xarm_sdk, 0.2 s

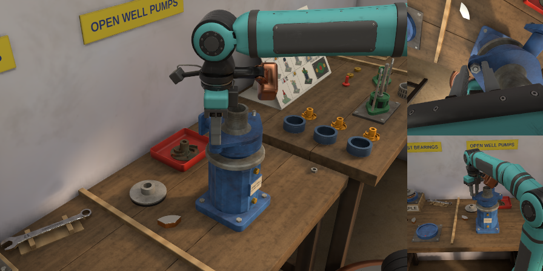R 552 24 997, 0 0 -100, 25 -97 0, 26. Camera 348 779 1480, 25 -81 -53, -96 -29 -1
arm.set_servo_cartesian([552.3, 23.9, 997.0, 179.9, 0.0, 14.3])
arm.set_gripper_position(201)

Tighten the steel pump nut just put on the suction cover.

arm.set_servo_cartesian([552.5, 23.7, 996.9, 179.9, 0.0, 29.2])
